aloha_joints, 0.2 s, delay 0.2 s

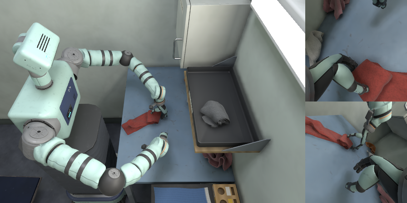R joints 77 44 -93 83 118 -28 -28, 517 -56 63, 3 8 -100, 31 95 9, 40, tips 12 13 104, 17 66 105, 4 66 105. L joints 64 42 -72 82 92 -84 68, 490 152 31, -49 10 -87, -85 17 50, 60, tips 13 -3 104, 17 -75 106, 3 -75 105. Torso joints 285. Base. Camera 488 -590 1072, -2 63 -77, 100 0 -2
[1.125, 0.734, -1.261, 1.439, 1.607, -1.475, 1.186, 0.74, 0.013, -0.003, 0.104, 0.017, -0.075, 0.106, 0.003, -0.075, 0.105, 1.346, 0.770, -1.626, 1.451, 2.058, -0.484, -0.496, 0.49, 0.012, 0.013, 0.104, 0.017, 0.066, 0.105, 0.004, 0.066, 0.105, 0.285, 0.000, 0.000, 0.000]

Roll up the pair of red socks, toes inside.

[1.116, 0.743, -1.264, 1.460, 1.584, -1.464, 1.198, 0.60, 0.013, -0.010, 0.104, 0.017, -0.071, 0.106, 0.003, -0.068, 0.105, 1.346, 0.770, -1.625, 1.451, 2.058, -0.484, -0.497, 0.50, 0.012, 0.014, 0.104, 0.017, 0.066, 0.105, 0.004, 0.066, 0.105, 0.285, 0.000, 0.000, 0.000]
